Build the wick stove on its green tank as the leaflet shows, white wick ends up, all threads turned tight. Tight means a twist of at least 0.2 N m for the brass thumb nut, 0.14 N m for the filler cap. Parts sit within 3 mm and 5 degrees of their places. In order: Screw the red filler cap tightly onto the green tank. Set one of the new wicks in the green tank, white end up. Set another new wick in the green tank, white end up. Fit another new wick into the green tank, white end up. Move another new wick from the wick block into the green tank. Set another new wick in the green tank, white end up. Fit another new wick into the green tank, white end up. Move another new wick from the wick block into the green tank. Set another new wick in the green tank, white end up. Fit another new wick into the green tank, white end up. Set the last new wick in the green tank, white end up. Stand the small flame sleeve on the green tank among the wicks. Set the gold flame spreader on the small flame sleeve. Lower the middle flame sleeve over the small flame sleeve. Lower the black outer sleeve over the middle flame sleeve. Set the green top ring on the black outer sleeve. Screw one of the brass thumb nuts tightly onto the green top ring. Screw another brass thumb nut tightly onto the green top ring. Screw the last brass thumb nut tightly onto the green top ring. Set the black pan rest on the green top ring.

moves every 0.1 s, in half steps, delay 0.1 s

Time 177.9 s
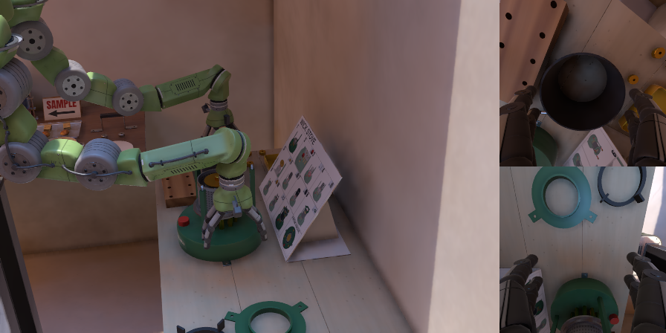C529 R487711543500600500402500480126t519428647i518571647m482571647r482429647e410657541 L472726695500600500577500564126t518574646i518426647m482426647r482574647e401664663

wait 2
Lt500501499i500498499m500498499r500502499
Lt500509495i500491495m500491495r500509495
Lt500518488i500481489m500481489r500519489
Lt500523484i500476485m500476485r500524485
Lt500518486i500480486m500480486r500520486
hold
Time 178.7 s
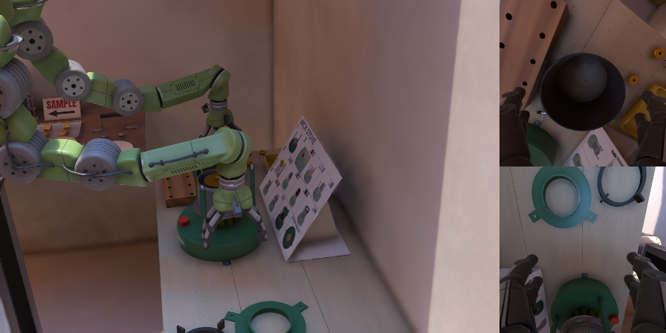C529 R487711543500600500402500480126t519428647i518571647m482571647r482429647e410657541 L472726696500600500577500564126t518591636i518409638m482409638r482590638e401664663

hold
hold
hold
L496512498t500495504i500506504m500506504r500494504
L496528498t500489509i500512508m500512508r500488508
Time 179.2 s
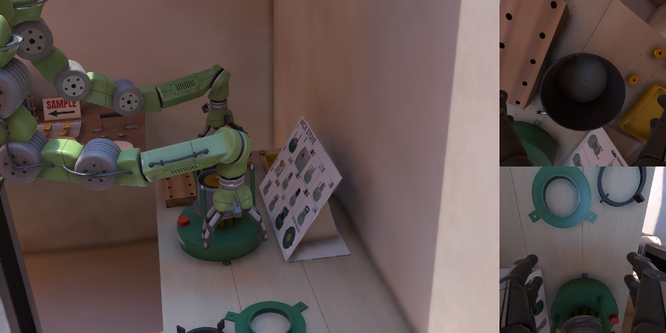C529 R487711543500600500402500480126t519428647i518571647m482571647r482429647e410657541 L472726696500600500577500564126t518601628i518398629m482398629r482602629e401664663

L496538498t500489509i500513508m500513508r500487508
L497534500t500492506i500511507m500512507r500488507
L497522500t500491506i500509505m500510506r500491506
L497510500t500488508i500511508m500512508r500488508
L499504498t500489507i500512508m500510507r500489507
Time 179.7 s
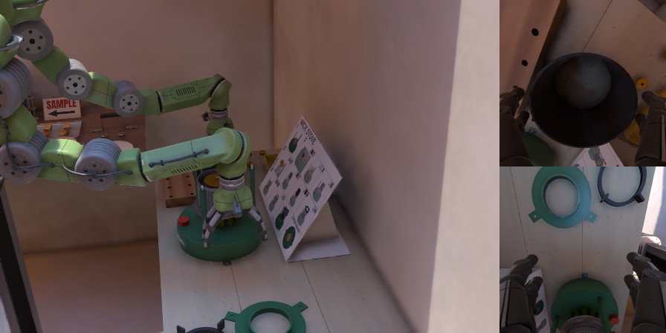C529 R487711543500600500402500480126t519428647i518571647m482571647r482429647e410657541 L472734695500600500577500564126t518586639i518415639m482415640r482585640e401665663

Lt500491506i500512506m500511506r500488506
L497500500t500493503i500508503m500502501r500499500
Lt500497500i500513504m500512504r500489504
Lt500488503i500525507m500525507r500475507
Lt500481505i500537508m500536508r500463508
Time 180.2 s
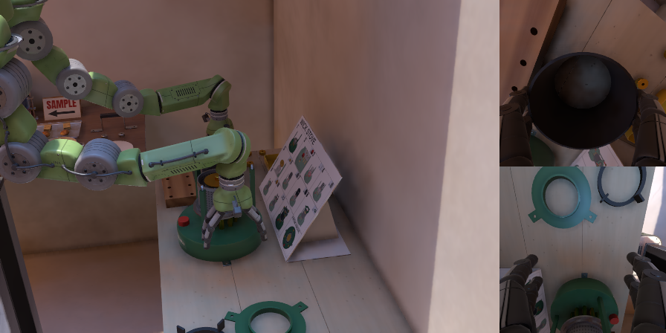C529 R487711543500600500402500480126t519428647i518571647m482571647r482429647e410657541 L472735695500600500577500564126t518578644i518424645m482423645r482578644e401665663

Lt500481505i500534507m500533507
Lt500481505i500533507
L498496497
L498484494t500482505i500532507m500530507r500466508
L499464488t500486505i500525507m500524507r500472508
L499442468t500491503i500517505m500515505r500480506
L498426447t499495502i500511504m500510503r500486505
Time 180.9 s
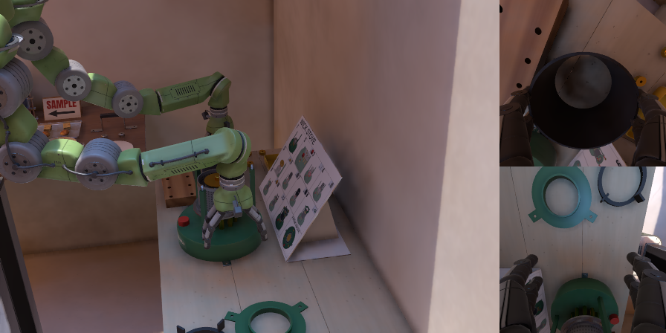C529 R487711543500600500402500480126t519428647i518571647m482571647r482429647e410657541 L472730694500600500577500564126t519577644i518425645m482425645r482577644e401665663

L499416431i500512505m500511504r500485506
L500412426t499493503i500513505r500484506
L500412426t500492503i500515505m500513505r500483506
L501414427t500487504i500523506m500521506r500474507
L501414427t500484505i500528507m500526507r500469508
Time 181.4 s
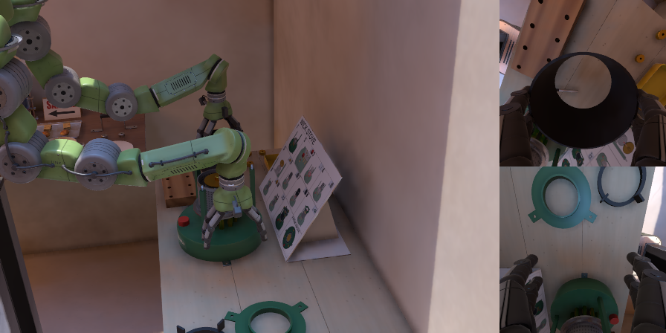C529 R487711543500600500402500480126t519428647i518571647m482571647r482429647e410657541 L472709676501600500577499564126t518577644i518424645m482424645r482578644e399664655

L501412427t499482505i500530507m500528507r500467508
L499412427m500528507r500467508
L499412427t499481506i500532507m500530507r500465508
L499412427t499485505i500527507m500525507r500471508
L500414426t499488504i500523506m500521506r500475507
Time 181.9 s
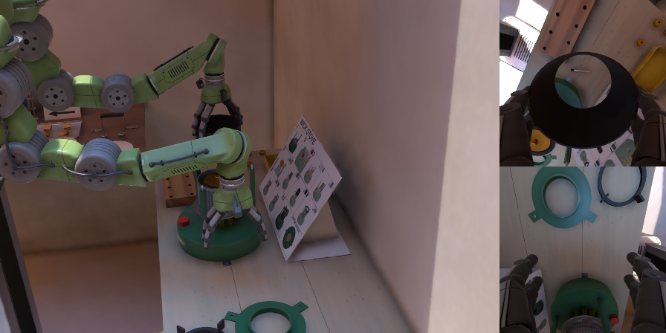C529 R487711543500600500402500480126t519428647i518571647m482571647r482429647e410657541 L472688658500600500577499564126t518577644i518425645m482425645r482576645e400654647

L501420420t499489504i501519506m501518506r501478507
L499432414t499490503i501517505m501516505r501479506
L499452404t499491503i501516505m501514505r501481506
L499472397t499492503i501515505r501482506
L500488391m501513504
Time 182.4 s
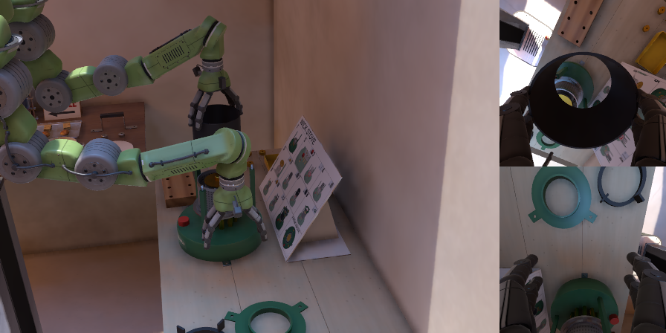C529 R487711543500600500402500480126t519428647i518571647m482571647r482429647e410657541 L473671635500600500577500564126t518577644i518424645m482424645r482577644e401637638

L501498393t500486505i501524507m501523506r501474507
L499518404t500484505i501526507m501525507r501471508
L498534422t500485505i501525507m501523507r501472508
L498540450t499488504i501521506m501519506r501476507
L497534475t499489503i501519506m501517505r501478506
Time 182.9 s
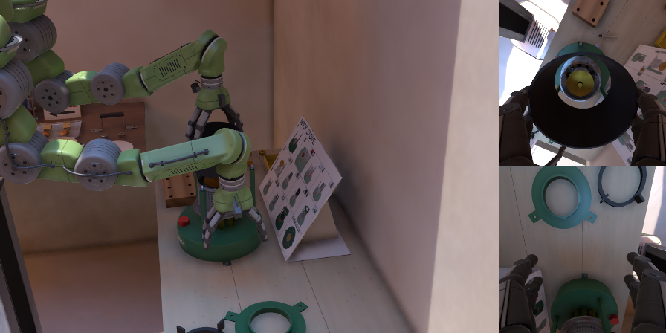C529 R487711543500600500402500480126t519428647i518571647m482571647r482429647e410657541 L474676610500600501577500564126t519576644i518424645m482424645r482576645e403639626

R497498502 L497520492t499491503i501517506m501516505r501480506
Li501516505m501515505r501481506
L497498502t499489504i501520506m501518506r501478507
Lt499486505i501525507m501523507r501474507
Lt499485505i501526507m501524507r501472507
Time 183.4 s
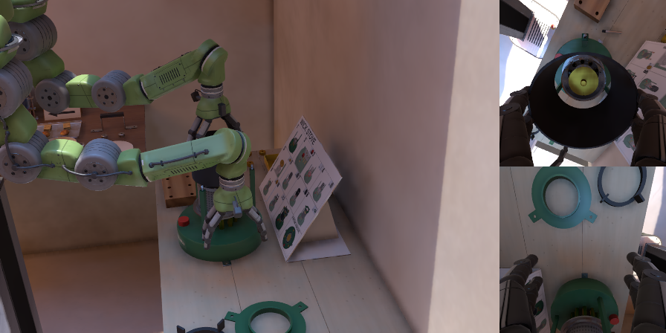C529 R487711543500600500402500480126t519428647i518571647m482571647r482429647e410657541 L474679608500600500577500564126t518577644i518424645m482424645r482576645e403644625

Li501526507m501524507r501472507
L495498504t499484505i501527507m501525507r501471507
L496498505t499490503i501519506m501517505r501480506
Lt499493502i501513505m501511504r501485505
Lt499496502i501509504m501507503r501490504
Li501510504m501508503r501489504
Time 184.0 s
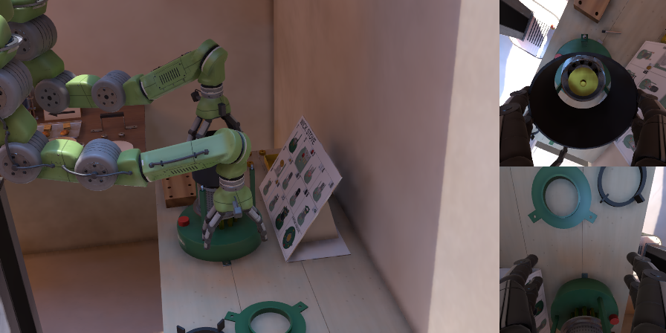C529 R487711543500600500402500480126t519428647i518571647m482571647r482429647e410657541 L474680609500600500577500564126t518577644i518423645m482423645r482576644e403644625

Lt499490503i501519506m501517505r501480506
L496506501t499480506i501532508m501530508r501467508
L497520502t500479506i501534508m501532508r501465508
L497542502i501534507m501532507r501465507
L495564504i501534507m501531507r501465507
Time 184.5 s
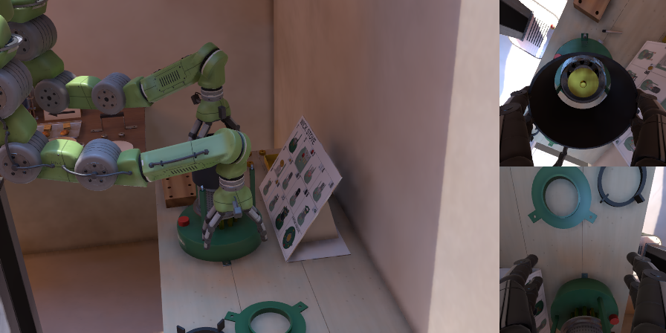C529 R487711543500600500402500480126t519428647i518571647m482571647r482429647e410657541 L474683609500600500577500564126t518576645i518424645m482424645r482576645e403646625

L495576504t499480505i501533507m501531507r501466507
L497578502t499482505i501529507m501528507r501468507
L498564504t499488504i501520506m501519506r501478507
L497546502t499493503i501513505m501512505r501485506
L497530502t499496501i501509503m501507503r501489504
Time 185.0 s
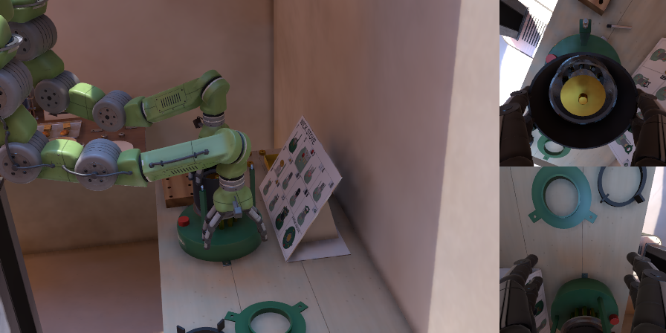C529 R487711543500600500402500480126t519428647i518571647m482571647r482429647e410657541 L474701609500600500577500564126t518576644i518424645m482424645r482576645e401659626

L496522501i501510503m501508503r501488504
L496512501t499489503i501519506m501518505r501478506
L497504502t499480506i501532508m501531508r501465508
Li501532508m501531508r501466508
Lt499485505i501526507m501524507r501472507e500470500
Lt499491503i501517506m501516505r501481506e500470500
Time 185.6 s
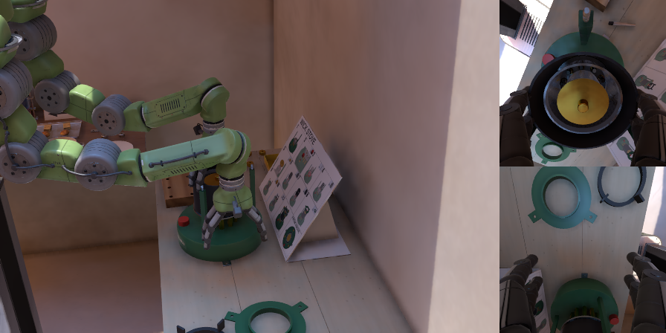C529 R487711543500600500402500480126t519428647i518571647m482571647r482429647e410657541 L473706609500600500577500564126t518576644i518425645m482424645r482576645e400662626

Lt499493503i501514505m501512505r501484506
Lt499492503i501514505m501513505r501484506
Lt500496502i501508503m501507503r501492503
L496502501t500499500i500501500m500501500r500499500
Lt500501500i500499500m500500501r500500501
L498502501t500501500m500499500r500500501
L498490501t500501500i500499500m500499500r500500501
L497470502t500502499i500499499m500499499r500500499
L495450511500504500500t500506496i500494496m500495496r500505496
L494440529500510500500t500508495i500492495m500492495r500508494
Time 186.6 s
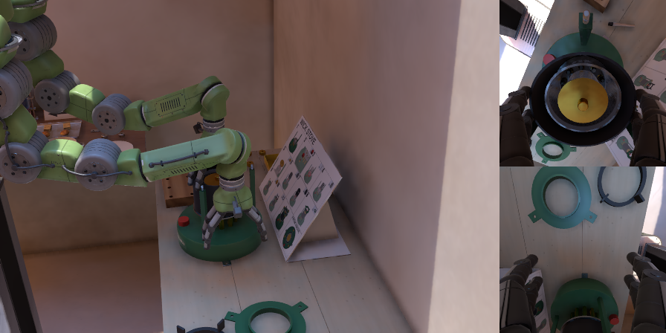C529 R487711543500600500402500480126t519428647i518571647m482571647r482429647e410657541 L473704609500600500577500564126t518580643i518421644m482420644r482579644e400661626

L490442557500518500500t500505497m500494496
L484452586501526502500i500497498r500503498
L481468606501532502500
L479484614500536500500
L480502616500538500500
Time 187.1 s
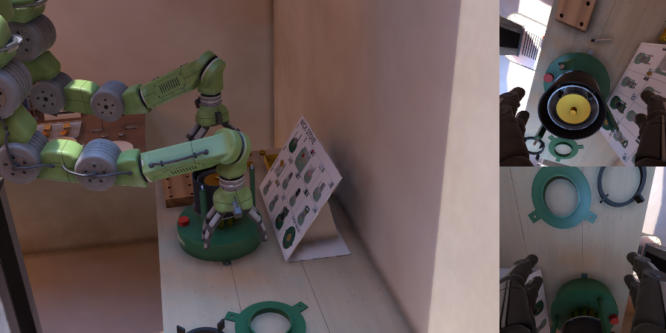C529 R487711543500600500402500480126t519428647i518571647m482571647r482429647e410657541 L471691626500600500587500549126t518587639i518414639m482414639r482587639e398653633

L481514613501536502500
L481524610501536502500
L483530609502536499500
L482534607502534499500
L481536606503534500500
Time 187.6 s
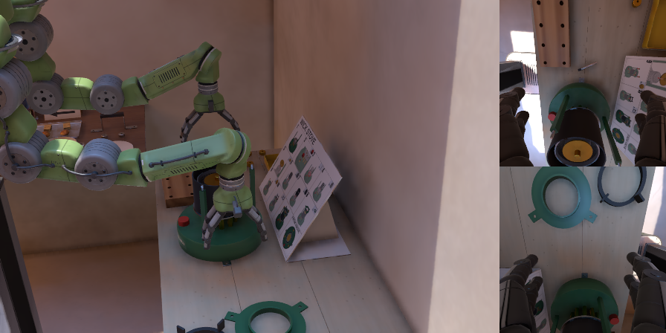C529 R487711543500600500402500480126t519428647i518571647m482571647r482429647e410657541 L467695655500600500598500517126t518586639i518414639m482413639r482586639e393654645

L483530592503528500500
L488522568502520499500
L491512539500512500500
L495504514500506500500
L498498501502502499500
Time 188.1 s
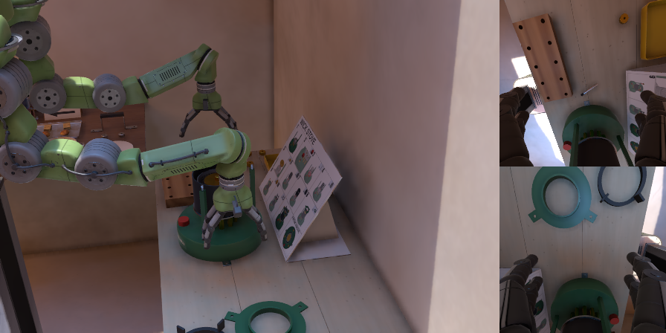C529 R487711543500600500402500480126t519428647i518571647m482571647r482429647e410657541 L464702676499600500600500495126t518586639i518414639m482413639r482586639e392656653

hold
L497498500
B503500500
B513500500
B524499501
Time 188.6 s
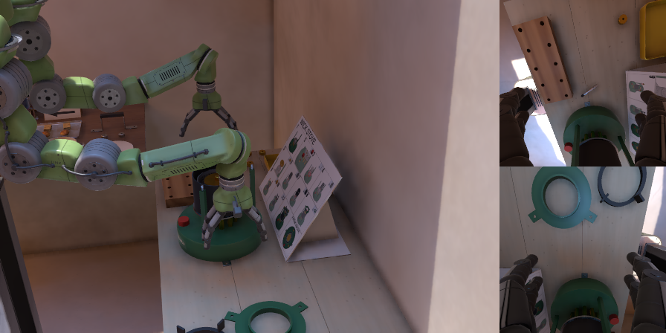C529 R488711543500600500402500480126t519428647i518571647m482571647r482429647e412657542 L464702676500600500600500494126t518586639i518414639m482413639r482586639e393656653

B532499501
B531499501
B523499500
B510499500
hold
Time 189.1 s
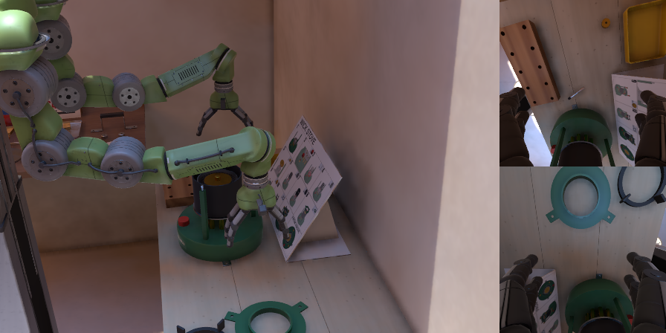C529 R503712545499600500402499479126t519428647i518571647m482571647r482429647e424657544 L479704678499600500600501494126t518586639i518414639m482413639r482586639e406656655

hold
hold
hold
hold
hold
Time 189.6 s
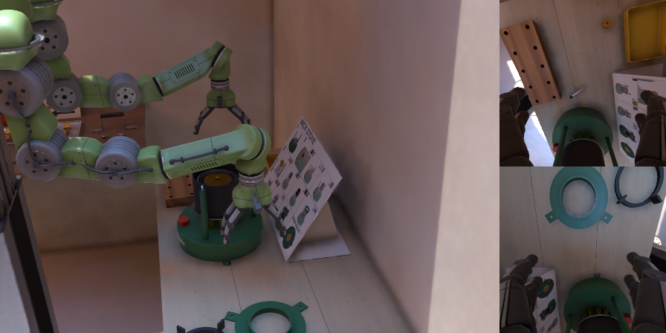C529 R499710545501600500402501480126t519428647i518571647m482571647r482429647e424657543 L475701678501600500600499495126t518586639i518414639m482413639r482586639e405656654

hold
hold
hold
Rt500501500m500499500
R498502494500504500500t500504500i500498500m500498500r500502500
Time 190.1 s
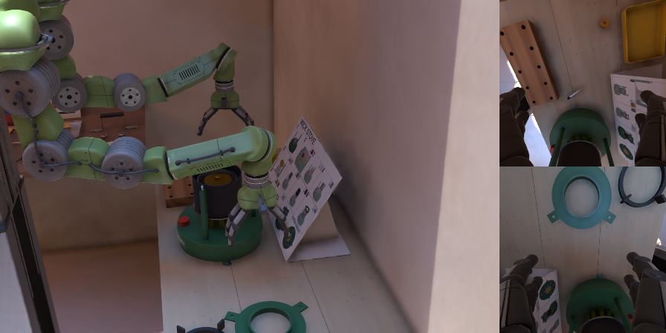C529 R502711545500600500402500479126t519428647i518571647m482571647r482429647e424657543 L478702678500600500600500494126t518586639i518414639m482413639r482586639e405656654

R503512488500512500500t500506501i500492502m500491502r500507502
R509530469500530500500t500502500i500499500m500498500r500501500
R511548450500548500500t500502501i500496501m500495501r500504501
R511564433500562500500t500509502i500486503m500486503r500514503
R509574424499570498500t500499500i500501500m500499500r500499500 L496496498
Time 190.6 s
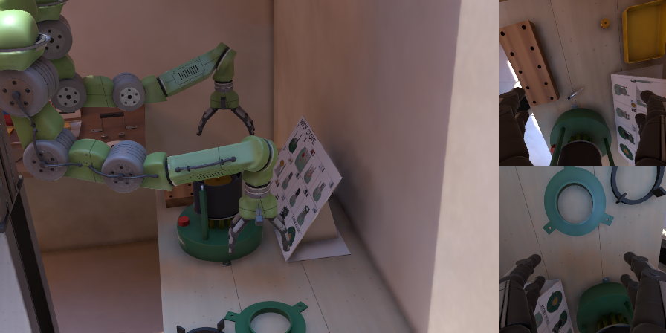C529 R503717539500600500400500500119t519432647i518567648m482566647r482432648e425659541 L478703678500600500600500494126t518586639i518414639m482413639r482586639e406656655

R509578421499574498500t500505501i500492501m500491501r500508501
R512578422500576497500t500495498i500508497m500509497r500493497
R513576423500574497500m500508498
R511572430499566498500
R507560452499546498500i500503499
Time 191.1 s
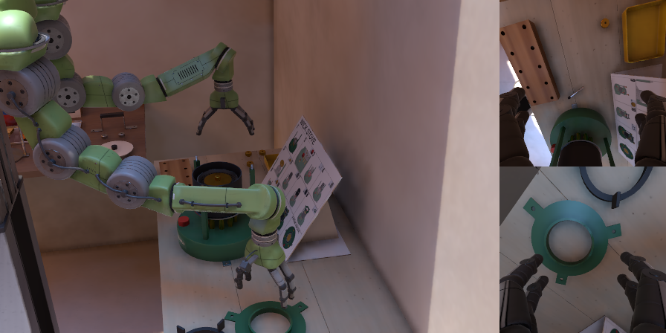C529 R506737519500600501420499561114t519434647i518565648m482564647r482436648e431665533 L478702678500600500600500494126t518586639i518414639m482413639r482586639e405656654

R503544473499524498500
R499522491499510498500
hold
hold
hold
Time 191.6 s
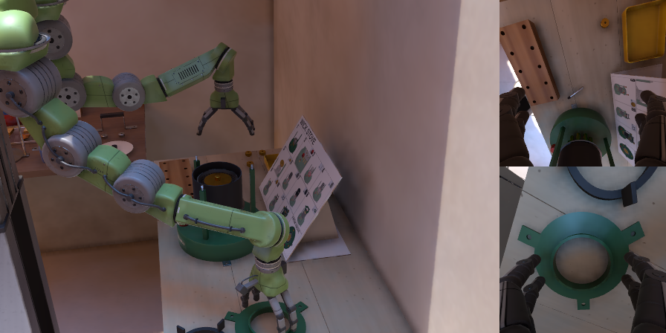C529 R507747512500600501437499577119t519432647i518567647m482568647r482433647e434665529 L478702678500600500600500494126t518586639i518414639m482413639r482586639e405656654

hold
hold
hold
R498498501
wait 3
R501506502
R504516502
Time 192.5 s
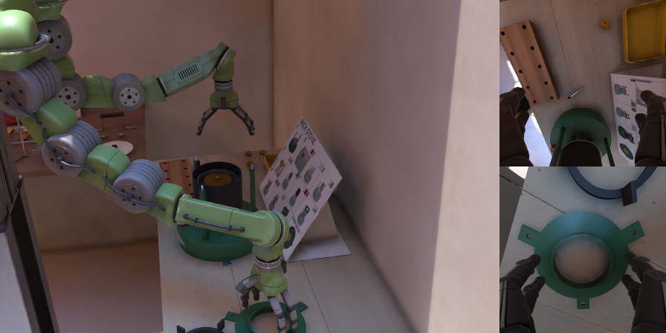C529 R508747512500600500436500577119t519432647i518567647m482568647r482433647e434665529 L478702678500600500600500494126t518586639i518414639m482413639r482586639e405656654

R502526503
R500530503t500505500i500498500m500498500r500502500
R498522501t500511500i500492500m500492500r500508500
R497510500499498498500t500513500i500489500m500489500r500511500
Ri500489500m500489500r500511500
